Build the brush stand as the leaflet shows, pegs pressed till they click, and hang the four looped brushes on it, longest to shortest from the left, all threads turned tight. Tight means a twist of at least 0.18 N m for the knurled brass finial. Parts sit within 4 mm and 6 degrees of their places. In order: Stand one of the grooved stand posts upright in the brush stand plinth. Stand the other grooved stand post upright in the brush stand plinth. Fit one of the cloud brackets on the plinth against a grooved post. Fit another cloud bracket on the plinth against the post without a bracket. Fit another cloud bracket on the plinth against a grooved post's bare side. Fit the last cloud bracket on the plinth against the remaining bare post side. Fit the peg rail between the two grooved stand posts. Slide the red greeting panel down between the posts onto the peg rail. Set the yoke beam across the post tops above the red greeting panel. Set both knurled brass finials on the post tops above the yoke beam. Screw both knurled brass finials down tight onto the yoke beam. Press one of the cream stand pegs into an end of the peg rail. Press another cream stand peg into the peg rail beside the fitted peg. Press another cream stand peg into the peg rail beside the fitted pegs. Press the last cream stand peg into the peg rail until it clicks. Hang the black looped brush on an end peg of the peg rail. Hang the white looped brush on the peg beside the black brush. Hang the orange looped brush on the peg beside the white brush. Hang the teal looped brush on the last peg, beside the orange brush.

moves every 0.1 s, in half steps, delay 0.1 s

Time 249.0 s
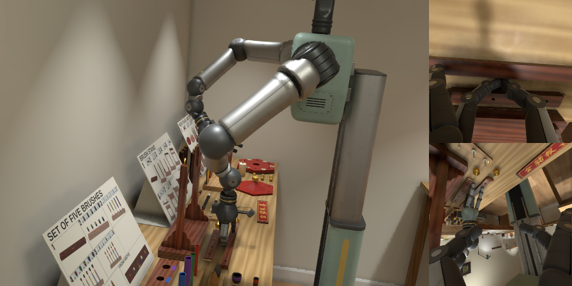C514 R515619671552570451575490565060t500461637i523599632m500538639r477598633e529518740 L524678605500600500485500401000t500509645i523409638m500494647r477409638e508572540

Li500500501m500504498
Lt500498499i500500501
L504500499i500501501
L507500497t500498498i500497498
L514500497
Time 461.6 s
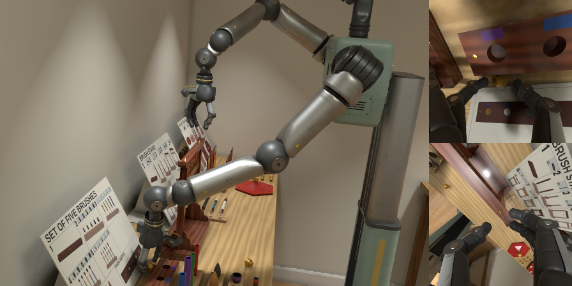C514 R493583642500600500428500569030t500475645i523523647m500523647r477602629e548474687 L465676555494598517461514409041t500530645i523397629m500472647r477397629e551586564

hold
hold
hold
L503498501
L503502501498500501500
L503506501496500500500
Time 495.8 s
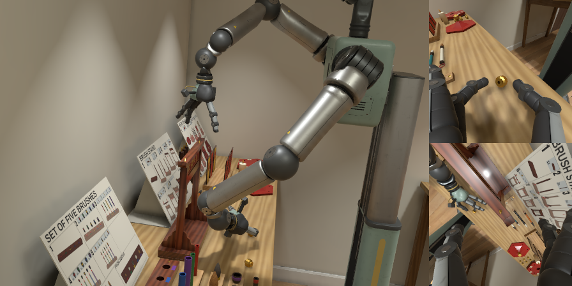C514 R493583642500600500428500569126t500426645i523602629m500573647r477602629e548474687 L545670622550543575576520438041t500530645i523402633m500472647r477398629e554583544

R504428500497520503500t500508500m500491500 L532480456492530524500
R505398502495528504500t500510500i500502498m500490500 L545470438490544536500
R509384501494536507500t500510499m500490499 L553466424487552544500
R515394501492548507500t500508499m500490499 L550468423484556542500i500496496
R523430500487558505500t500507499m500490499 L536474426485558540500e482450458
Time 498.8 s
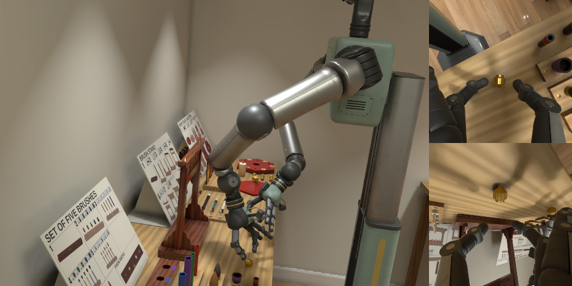C514 R549667631439569461549495413040t500470645i523595635m500527647r477602630e583581729 L542670575536590477436505423041t500530645i523398629m500472647r477398629e533556540

Ri500505496
hold
hold
Ri500504496
Ri500504496
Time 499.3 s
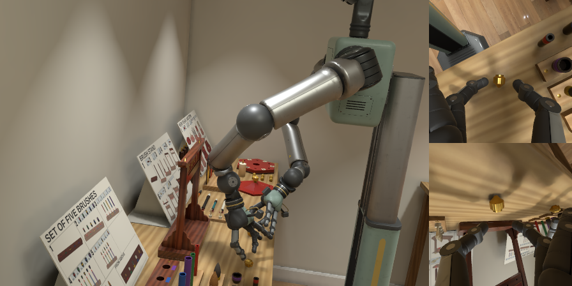C514 R550670630437566460544489411040t500470645i523599632m500527647r477602629e588586727 L542670575536590477436505423041t500530645i523398629m500472647r477398629e533556540

hold
R501500497 L501500497
hold
hold
hold
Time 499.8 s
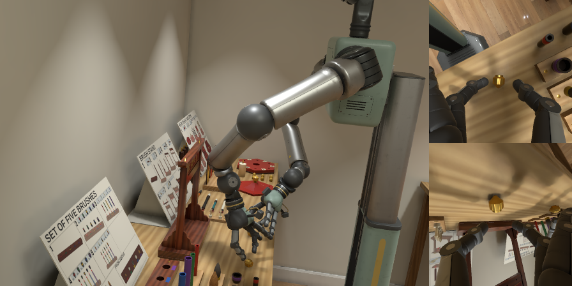C514 R550670630437566460544489411040t500470645i523599633m500527647r477602629e588586726 L542670574536590477436505423041t500530645i523398629m500472647r477398629e533556540

R507510502500502500500 L506508504
R511522500 L507520508
R508528499500502500500 L507526508
R504528500 L506524504
R504530500 L504526500
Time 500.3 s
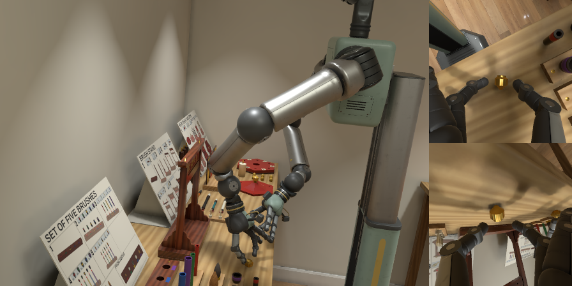C514 R551675630436566461543489410040t500470645i523599633m500527647r477602629e590588725 L543674575536590477436505423041t500530645i523398629m500472647r477398629e533558542

R503528501 L502524499
R502516499 L503514501
R502504499
hold
Lt500499500
L502500499
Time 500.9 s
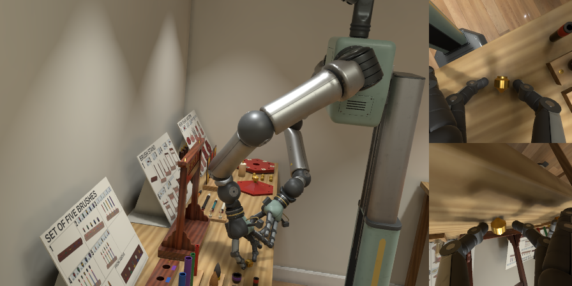C514 R551679630436566461543489410040t500470645i523599633m500527647r477602629e591590722 L543678575536590477436505423040t500530645i523398629m500472647r477398629e534561545

Rt500501500
Rt500503500m500496500 L502498499t500496500m500504500
R502498499t500505500m500494500 Lt500495500m500505500
R502496499t500505500 L503496501t500495500m500505500
Rt500505500m500494500 Lt500495500m500505500
Rt500505500m500494500 Lt500495500m500505500
Rt500505500m500494500 Lt500495500m500505500
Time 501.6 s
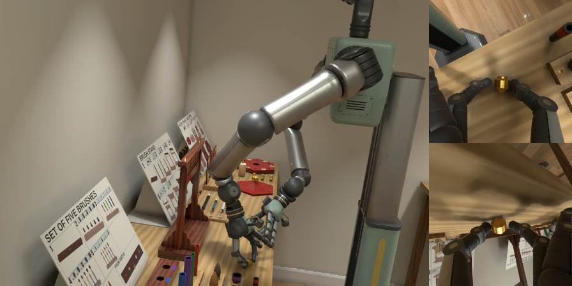C514 R551679630436567461543489410028t500475645i523599633m500521647r477602629e591590722 L543678576536590477436505423029t500524645i523398629m500478647r477398629e534561544

Rt500505500m500494500 Lt500499500m500505500
Rt500501500m500498500 Lm500505500
Rt500504498i500503497m500493497r500499501 Lt500499500m500501500
Rt500507497i500500499m500488495r500495504 Lt500494499i500501501m500505498r500501501
Rt500510496i500497503m500485493r500494505 Lt500490497i500505504m500510496r500505505
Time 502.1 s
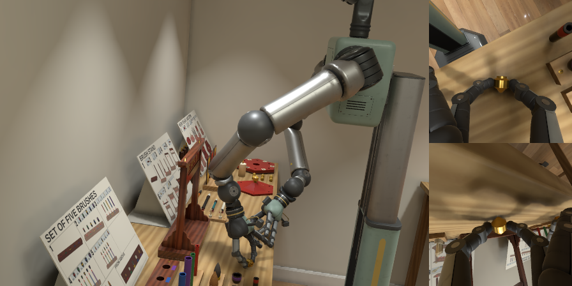C514 R551679630436567461543489410022t500478645i523598633m500517647r477602630e591590722 L543678576536590477436505423023t500523645i523398629m500482647r477398629e534561544

R502496499i500495504m500486495r500494505 L500496500t500489496i500506505m500514494r500506505
R502492499t500510497i500495504r500494505 L502492499i500506505r500506505
R503480501i500495503r500493505 L502480499t500490497i500506505m500515495r500506505
R503468501i500496503r500493505e489488511 L502468499i500506505r500506505
R501462502i500497502r500493504e488486513 L501462502i500507505r500507505
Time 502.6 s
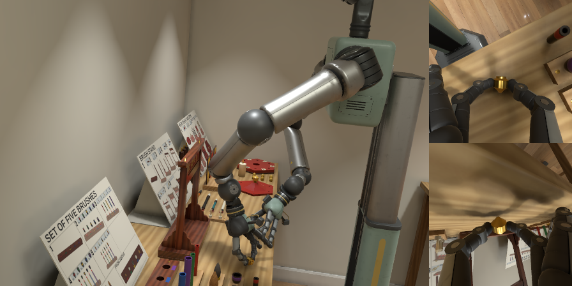C514 R551676630436567461543489410020t500478644i523591639m500516646r477593637e591589723 L543675575536590477436505423020t500520645i523405636m500483646r477405635e534560543

R501466502i500496503r500493504e492488512 L503466501
R503474501i500498501r500493504e495494508 L502474499
Rr500493504 Li500504502m500515494r500504502
R502496499r500493504 Li500504502r500504502
Li500504503r500505503
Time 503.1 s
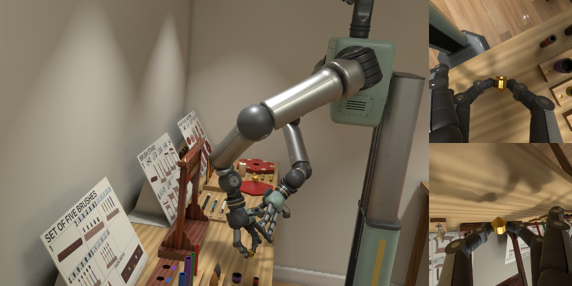C514 R551670630436567462543489410020t500478644i523585642m500516646r477583643e589587726 L543669575536591477436505423020t500520645i523413641m500483647r477413641e533556540

Li500505503r500505503
hold
R502496499498502501500 L501494502i500499499
R500480500489510498500 L494474502505500502500i500499499r500501500e488468492
R496460501476520494500 L485450501511502507500i500500499e486444469
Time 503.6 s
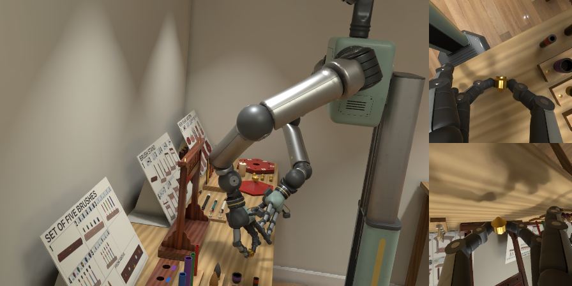C514 R551670630436566461542488410020t500478644i523584643m500516646r477579645e589587726 L543669576536591477436506423020t500520645i523417643m500483647r477418644e533556540

R495442504464530490500 L478426500517504511500e498436443
R495428504455536487500 L475408501521504511500i500503501r500502501
R493420505450540487500 L468398501524506512500i500505502r500503501
R489418504448540488500e523496521 L470396501524506512500
R485422506448538486500e517492521 L470398501524506512500
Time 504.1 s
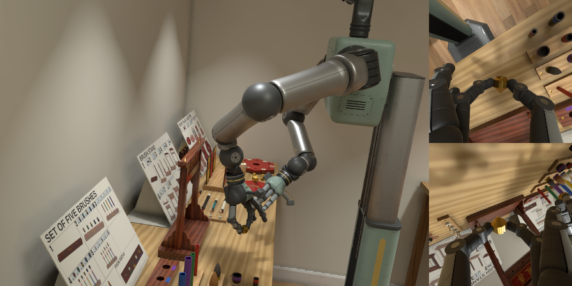C514 R549652631430558459510451414020t500478645i523584643m500516646r477579645e595586732 L536647576525597493432512428020t500520645i523420644m500483646r477421645e534540525

R479422508445536484500e515490522 L468398501524506512500
R481422507443534485500e515488522 L468398501524504512500
R482426509446532486500e513490518 L471400502524504512500
R480426510446532486500e512492515 L471400502524506512500
R479424508443532485500e511494511 L471400502522506513500
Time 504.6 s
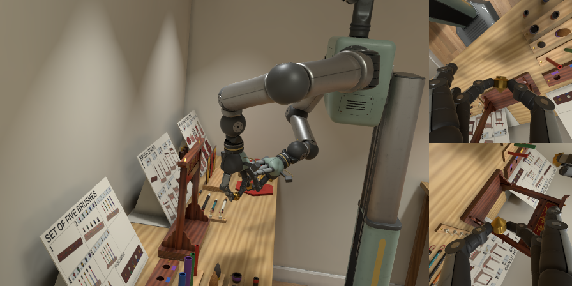C514 R543632633424548456476416451020t500478645i523584643m500516646r477579645e599583738 L527619577513598514427519435020t500520645i523423645m500483646r477422645e545525507

R478426508443530485500e507492512 L470400501521506511500
R475428512440528484500e501490515 L467398502524506512500
R474432510440524484500e497486516 L463402503527506515500
R472432511440524484500e497486516 L456410504532506522500
R470432511439522485500e496486512 L446432505539508530500
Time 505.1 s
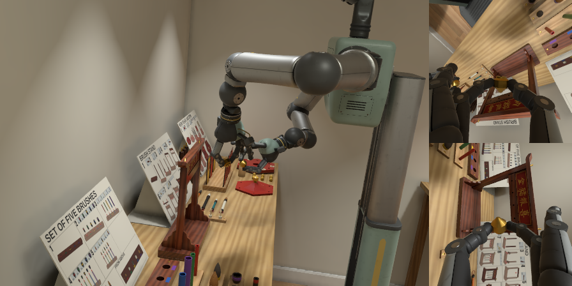C514 R536612635418536455456411509020t500478645i523584643m500516646r477579645e601581742 L517593578501593536420523444020t500520645i523423645m500483646r477422645e559517496

R471434509439522485500e495490508 L439458504544508537500
R469436509438522483500e492490507 L430480503545506541500
R466444511438520483500 L429496503544506543500
R456452514438516483500 L429504505545506545500
R450458515437514485500 L431508505542506544500
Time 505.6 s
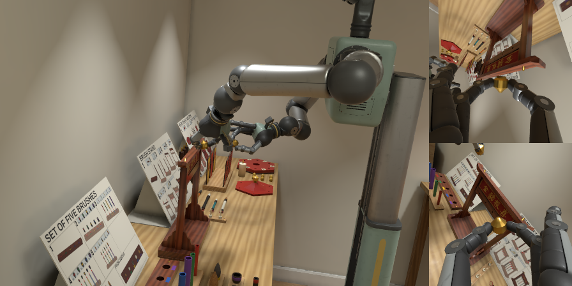C514 R526596637414523455451440563020t500478645i523584643m500516646r477579645e599578744 L498585580476568569410512457020t500520645i523423645m500483646r477422645e576519488

R448464515437512485500 L446516503532504535500
R444466517439512485500e478482508 L467524502524502525500
R429474521443510485500e468478506 L486526503514500514500
R417488519453508488500e464482501 L499522503
R416502517469504490500 L503512503
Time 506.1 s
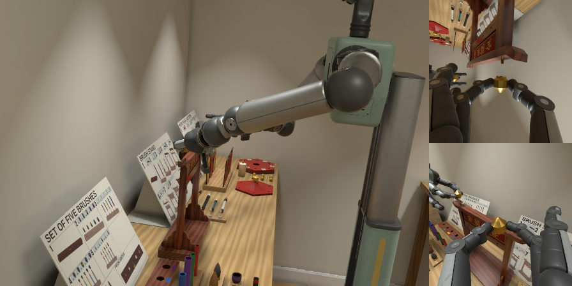C514 R508588641411511456455490589020t500478645i523584643m500516646r477579645e594573746 L487589580465543583408499461020t500520645i523423645m500483646r477422645e575523488

R425512516481502494500
R455518511
R487516505
R503510501500500500500
hold
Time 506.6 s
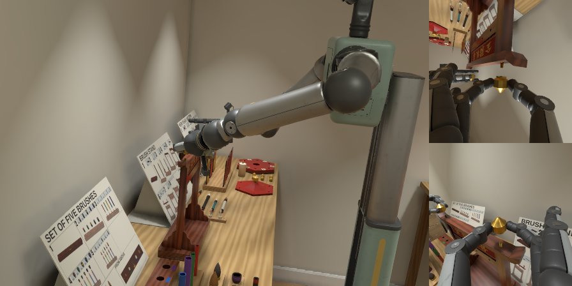C514 R494591643411509456456502590020t500478645i523584643m500516646r477579645e588572744 L487590580464543583408500461020t500520645i523423645m500483646r477422645e575524488

hold
hold
hold
hold
L503496503
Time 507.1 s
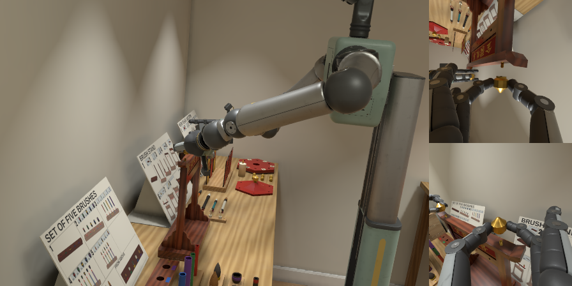C514 R494592643411509456456502590020t500478645i523584643m500516646r477579645e589572744 L487590580464543583408500461020t500520645i523423645m500483646r477422645e575524488

R506496504
L501496504
R503498503
hold
hold
R503504503 L503502503
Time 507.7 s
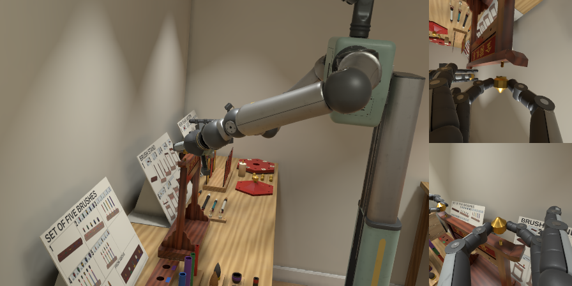C514 R495592643411509456456502590020t500478645i523584643m500516646r477579645e589572744 L487590580464543583408500461020t500520645i523423645m500483646r477422645e575524488

R505510502 L503508503
R507514502 L503510503
R507512502 L501508504
R505510502 L501506502
R505506502 L503504501
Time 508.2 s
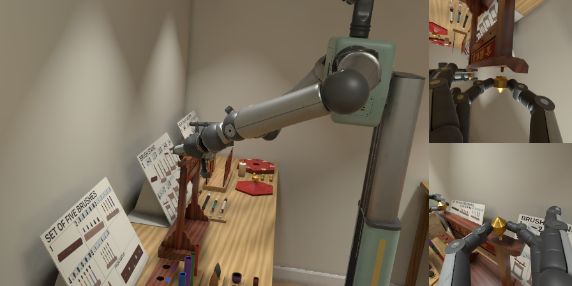C514 R495595643411509456456502590020t500478645i523584643m500516646r477579645e590573744 L487593581465543583408500461020t500520645i523423645m500483646r477422645e574524489

hold
R503500501
hold
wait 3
R505498502 L503500501
R505500502 L503502501
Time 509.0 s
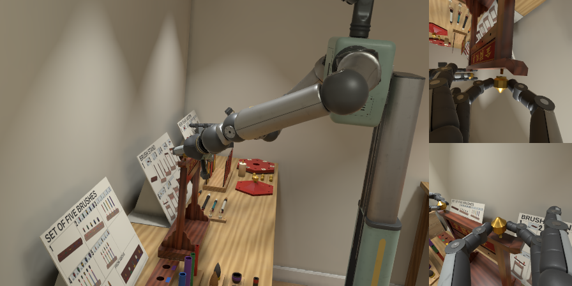C514 R496596643411509456456502590020t500478645i523584643m500516646r477579645e590574743 L487593581464543583408500461020t500520645i523423645m500483646r477422645e574525489

R503504501 L503504503
R503504501 L503504503
R503504501 L503504503
R503504503 L503502501
R503504503 L503502501
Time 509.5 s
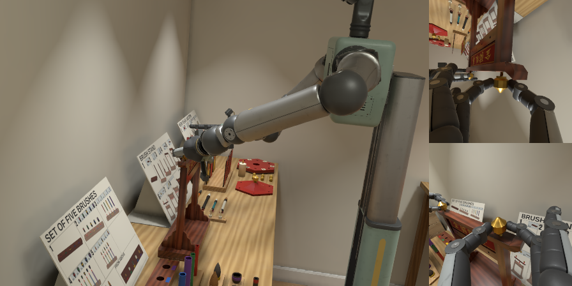C514 R496597643411509456456502590020t500478645i523584643m500516646r477579645e590574743 L487595581464543583408500461020t500520645i523423645m500483646r477422645e573525489

R503504503 L503502503
R503504501 L503504503
R503504501
R503498501 L503498501
hold
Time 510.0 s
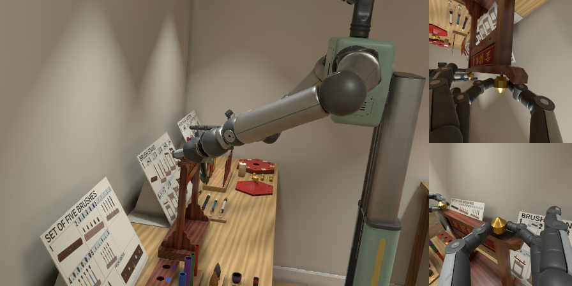C514 R496598643411509456456502590020t500478645i523584643m500516646r477579645e590574743 L487596581464543583408499461020t500520645i523423645m500483646r477422645e573526489

hold
hold
hold
hold
R504498500498512501500 L501498502500512500500
R504498499498524501500 L500498500500524500500
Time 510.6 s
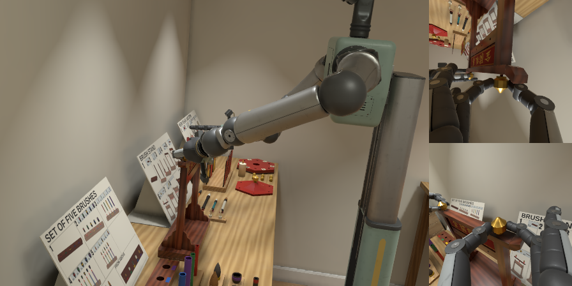C514 R496598644410509457457502590020t500478645i523584643m500516646r477579645e590574743 L487596581465543583408500462020t500520645i523423645m500483646r477422645e573526489

R503500497500528500500 L497498499500528500500
R503500497500528500500 L498498501500528500500
R504500499498528501500 L498498501500528500500
R504500499498530501500e498544426 L499498503500528500500
R504500499500530500500 L499498503500528500500
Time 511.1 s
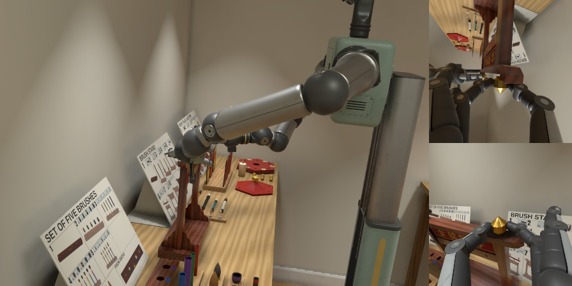C514 R496598643402509481481502598020t500478645i523584643m500516646r477579645e592586729 L486596580488543589401499487020t500520645i523423645m500483646r477422645e565526493

R504500499500528500500e511542421 L499498503498526501500
R504502500498518501500 L499498503498516501500
L501498504
hold
hold
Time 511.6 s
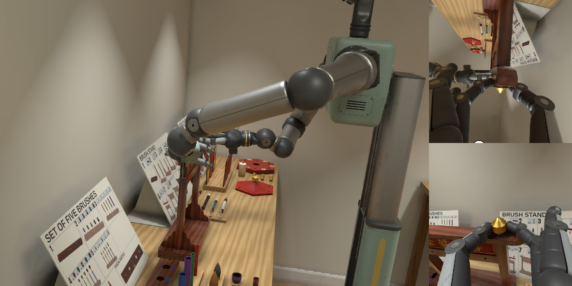C514 R496598642400509496496502600020t500478645i523584643m500516646r477579645e593594715 L486596580501543590400499502020t500520645i523423645m500483646r477422645e556526498

hold
hold
R501498502
Rt500508498i500504497m500490497 Lt500492497m500511496
Rt500503499i500501499m500497499 Lt500497499m500504499
Rt500499500i500501500m500501500 Lt500501500m500499500
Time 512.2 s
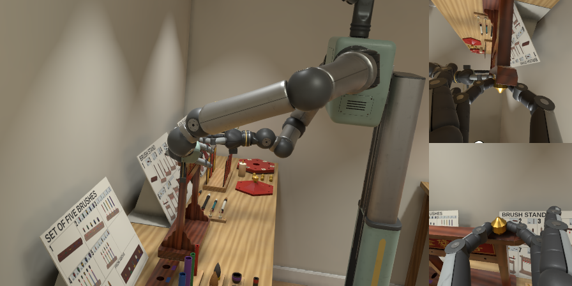C514 R496598642400509496497502600020t500478645i523583644m500516647r477579645e593594714 L486596581501543590400499501020t500520645i523423645m500483646r477422645e556526498

hold
R503498501t500499500 Lt500501500
Rt500499500m500501500 Lt500501500m500500499
Rt500497500i500504498m500504500r500504498 Lt500503500m500498500
Rt500497500 Lt500504500m500497500
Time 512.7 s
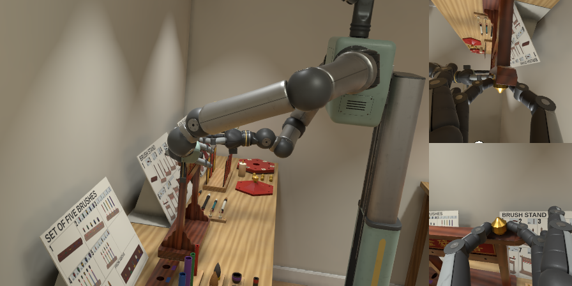C514 R496598642400509496496502600024t500477645i523584643m500518647r477579645e593594714 L486596581501543590400499501024t500522645i523423645m500481646r477422645e556526498

Rm500504500r500504498 Lt500503500
Rt500500499 Lt500501500i500490495r500490495
R503498503t500500499m500504500 Li500483491m500498500r500484491
R503496503t500501500m500504499 L503494501t500501500i500485492m500498500r500484490
R503492503t500500501i500503498m500505499r500502499 L503490501i500487491r500486490
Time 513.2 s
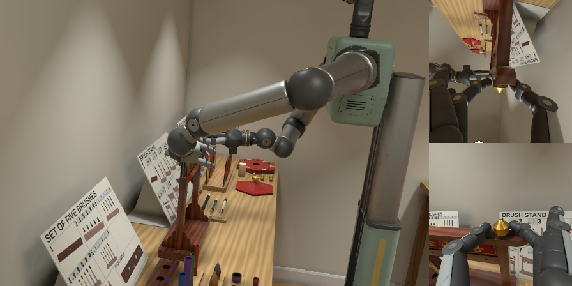C514 R496598642400509496496502600030t500475644i523586642m500522647r477583643e593594714 L486596581501543590400499501030t500525645i523411640m500477647r477411639e556526498

R503484501t500499501i500510493m500505500r500510494e502504495 L503482503i500490492m500498500r500490492
R503474501500500500500i500508494r500513492e508506493 L503476503t500501500i500491493r500493495
R503468501t500499500i500513490m500500501r500513491e511508489 L503468501r500496497
R503464503r500510493e505504492 L503464501r500498498
R503470503i500508494m500498500 L503470503r500499499
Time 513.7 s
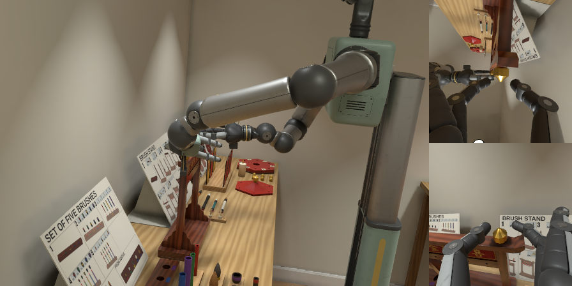C514 R496592643400509496497502600035t500474645i523593637m500527647r477596635e595595713 L486590580501543590400499501033t500526645i523398629m500475647r477398630e558524497

R503476501 L503476503
R503486501i500504497r500504496
Ri500504496
Ri500504496r500503497 L503498501
hold
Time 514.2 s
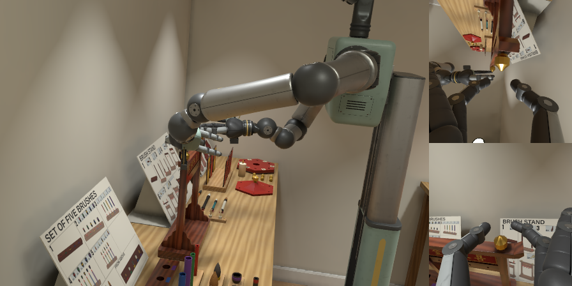C514 R496588643400509496496502600034t500474645i523599633m500525647r477601630e595595713 L486586581501544590400499501033t500526645i523398629m500475647r477397629e559523496

Ri500502498
Lt500501500
Lt500507502i500504503m500493502
Ri500502498 Lt500523505i500513510m500478504
Lt500540502i500522514m500461502
Lt500540499i500524513m500460498
Ri500504497 Lt500533495i500518509
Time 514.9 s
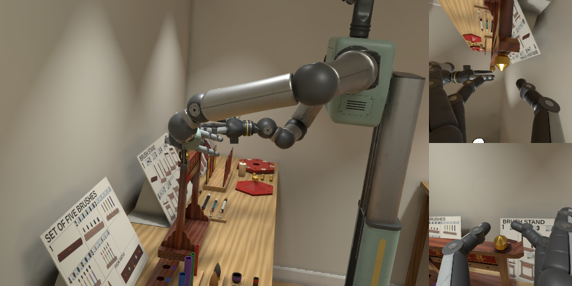C514 R496588642400509496496502600034t500474645i523596635m500525647r477602629e595595713 L486586580501543590400499501069t500543650i523408638m500456651r477397629e559523496

Lt500518495m500484496
Lt500510497
Ri500504496
Ri500504496
Rt500499500
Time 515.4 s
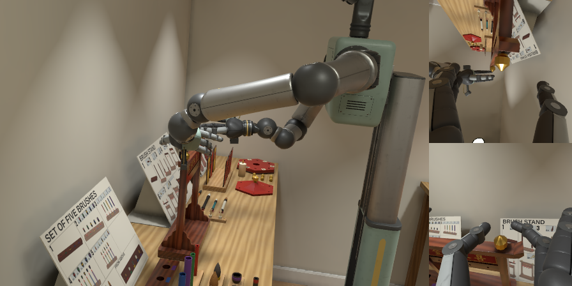C514 R496588642400509496496502600034t500474645i523599632m500525647r477602629e595595713 L486586580501543590400499501126t500575645i523426646m500427647r477397629e559523496

Rt500492502i500500499m500507502
Rt500477505i500493505m500521504
Rt500460503i500483511m500539503
Rt500460499i500484509m500540498
Rt500467495i500490505m500527496
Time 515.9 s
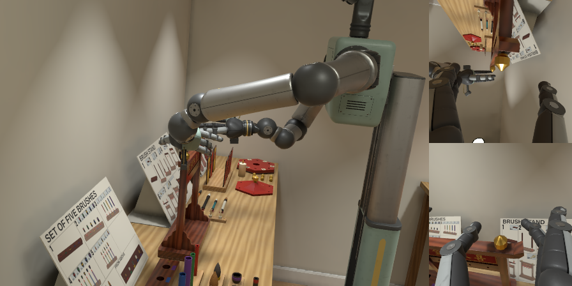C514 R496588642400509496496502600085t500449650i523585643m500552651r477602629e595595713 L486586580501543590400499501126t500576645i523426647m500426647r477397629e559523496

Rt500482495m500515496
Rt500490497i500502498
Ri500504497m500504499
R503498503502498499500t500500499i500498498m500499499 L503496503499500498500t500498500i500502500m500502500
R501488504512484498500t500505500i500495498m500494500 L503496503496494489500t500494500i500505500m500505500
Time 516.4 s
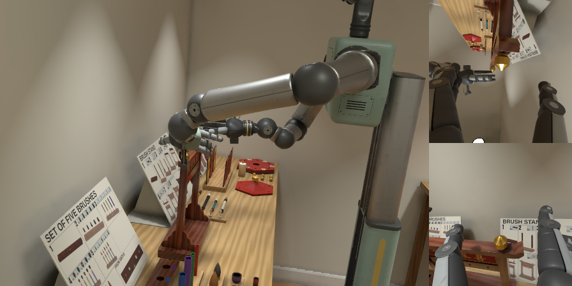C514 R496588642401509496496502600126t500425645i523574648m500573647r477602629e595595713 L486586580501543590400499501126t500576645i523426647m500426647r477397629e559523496

R501476504524468495500t500508500i500491498m500491500 L503494501492486479500t500491500i500508500m500509500
R502470506530458495500t500510500i500492498m500490500 L503492503490482474500t500489500i500510500m500510500
R502468506534450494500t500510500i500492499m500490500 L504490505489480472500t500490500i500511500m500511500
R502470506535448495500t500509500i500491500m500489500 L503490503487478471500t500491500i500511500m500511500
R503476507536444499500t500507499i500490500m500489500e479368613 L503492501486478469500t500493500i500511500m500511500
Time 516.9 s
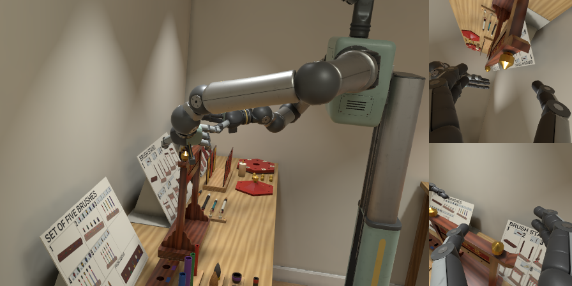C514 R496582643407517467464479591106t500437646i523561647m500560647r477602629e591581736 L486585581498550586403520486106t500563645i523440647m500440647r477397629e560522495

R504482505537440503500t500506499i500489500m500489500e482370593 L504492499487478466500t500494500i500511500m500511500
R503490507536434506500t500506499i500489500m500489500e484386566 L503490501487476464500t500494500i500511500m500511500
R501496508536426510500t500507500i500489500m500489500e480404542 L503490501483472461500t500493499i500511500m500511500
R500498511540424515500t500508500i500488500m500488500 L503488503482470458500t500492499i500511500m500512500
R499496509545426522500t500509500i500488500m500488500 L501488504484468457500t500491499i500512500m500512500
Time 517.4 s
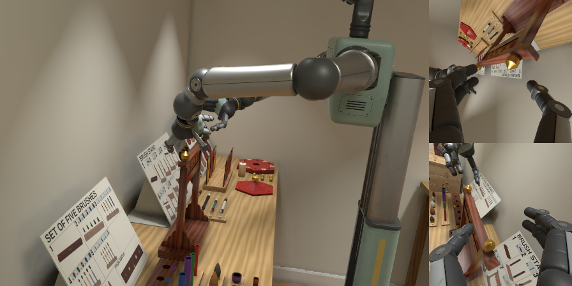C514 R496579643438530428425450544081t500445645i523546647m500544647r477603629e586551757 L486583580498563578422547460081t500554645i523455647m500456647r477397629e559520496

R498494507549434528500t500509500i500488500m500488500 L501488502483466460500t500491500i500512500m500512500
R499492503557440536500t500510500i500488500m500488500 L503490501481462462500t500490500i500512500m500512500e483482511
R500492500558444540500t500510500i500489500m500495500 L504490500481460467500t500490500i500506500m500505500
R500492500556442541500t500510500i500495500m500495500 L504488500482458468500t500490500i500505500m500505500
R500492500551438538500t500510500i500496500m500497500 L504488500480458469500t500490500i500504500m500504500
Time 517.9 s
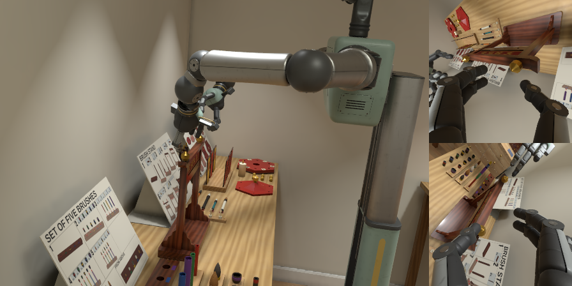C514 R495578644470554422441425471054t500458645i523529647m500529647r477603629e573534755 L486581580497575566461560430054t500542645i523470647m500470647r477397629e556516498

R500492500548434537500t500511500e433420453 L503488503480458469500t500489500
R498494501546432536500t500504500 L501490504480458469500t500499500i500502500m500502500
R497494499544432537500t500503499i500496499m500496499r500498502 L501490504480456469500t500496499i500505499m500504499r500502502
R501494497534446528500t500502500i500499500m500499500r500500501 L503490503484466476500t500498500i500501500m500500499r500500501
R504496500516476513500t500505500 L504494500492484490500t500495500m500499500
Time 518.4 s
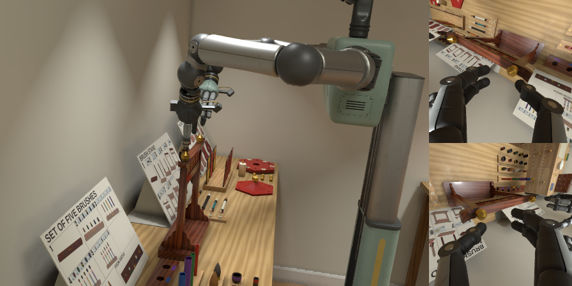C514 R495577643490578438502438422041t500467645i523526646m500525647r477602629e558515742 L485579580498586550509550414041t500534645i523475647m500475646r477398630e550513502

Rt500505500m500501500 Lt500495500m500499500
R505498502500500500500t500502500i500499500m500499500 L506498504500500500500t500499500
R503498503t500503500i500501500m500501500r500502498 Lt500496499i500503499m500503499r500501500
Rt500502500 Lt500498500i500499500m500500501r500498498
Ri500501500 Li500499500m500499500
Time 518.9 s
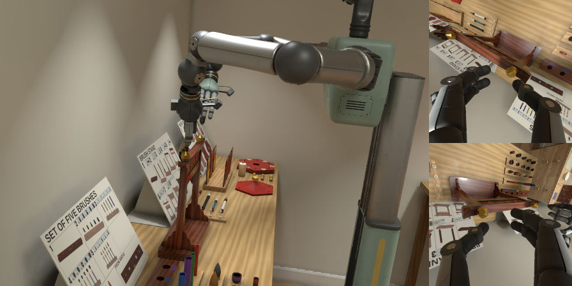C514 R495577644492580441509441419037t500471645i523526647m500525647r477601631e555511739 L486579580498587549514548414036t500529645i523476646m500475646r477400632e549512503

R502500499 Lr500497498
L504498500r500496496
L504498500r500498498
R504498500
hold
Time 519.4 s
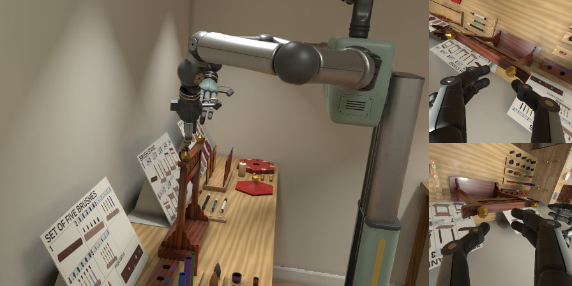C514 R495577643492580441508441419036t500472645i523526647m500526647r477601631e555511739 L486579580498587549514548414037t500528645i523474647m500474646r477398629e549512503

hold
R502498499517472517500 L503494501491482488500
R502496499534442532500 L503492501483462479500e472482528
R501494497539428536500 L501490504481452477500e473468530
R501496497540426532500 L503490501482450481500e479466525
R503496497540424526500 L503488503482448486500e482460526
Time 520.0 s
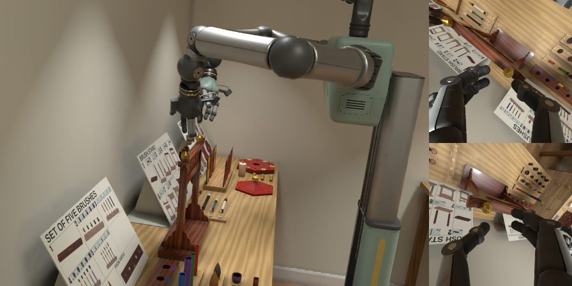C514 R495577643494589455546462420036t500472645i523526647m500526647r477601631e551502731 L485578580499592540538537416037t500528645i523474647m500474646r477397629e545509507

R502492499538424520500 L504488505482450487500e483454528
R504496499538420516500 L504488505482448487500e483444534
R502496499537418512500 L504488505482448486500e481440541
R502498499527416509500 L503488503482448486500e478446549
R503498501518416508500e501464435 L501492502482448487500e476458550
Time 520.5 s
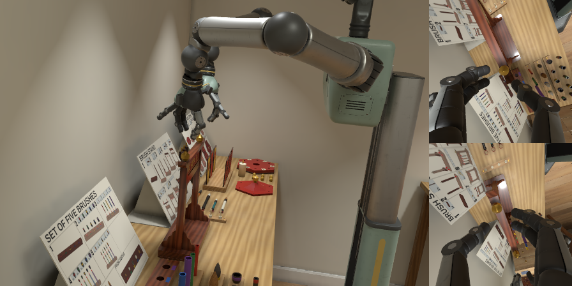C514 R494576643499599486595496468036t500472645i523526647m500526647r477601631e546485707 L486576580497597523578517440037t500528645i523474647m500474646r477397629e542496514

R503500503509414507500 L502500506481448490500e475476546
R503500503504410505500 L504510505481448490500e474476550
R503504503501412504500 L504526505485452493500e478488543
R503508501501412504500 L501536504489458498500e478506532
R504510500501410504500 L503538503489466500500
